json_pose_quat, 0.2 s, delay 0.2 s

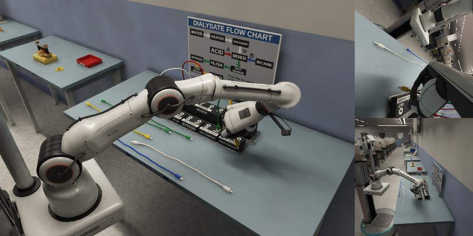R 692 -79 101, 26 43 -87, -89 45 -4, 0, tips 25 56 155, 27 73 157, 9 64 89, -14 61 79, -31 60 72. Base. Camera 18 -717 836, 44 69 -57, 82 -57 -5
{"arm": {"position": [0.692, -0.079, 0.101], "rotation": [0.231, -0.512, 0.819, 0.118], "gripper": 0.000, "thumb": [0.025, 0.056, 0.155], "index": [0.027, 0.073, 0.157], "middle": [0.009, 0.064, 0.089], "ring": [-0.014, 0.061, 0.079], "little": [-0.031, 0.060, 0.072]}, "base": [0.000, 0.000, 0.000]}

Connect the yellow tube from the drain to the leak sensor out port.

{"arm": {"position": [0.738, -0.063, 0.123], "rotation": [0.407, -0.377, 0.807, 0.203], "thumb": [0.027, 0.074, 0.145], "index": [0.030, 0.056, 0.146], "middle": [0.009, 0.064, 0.090], "ring": [-0.014, 0.062, 0.079], "little": [-0.030, 0.059, 0.073]}}
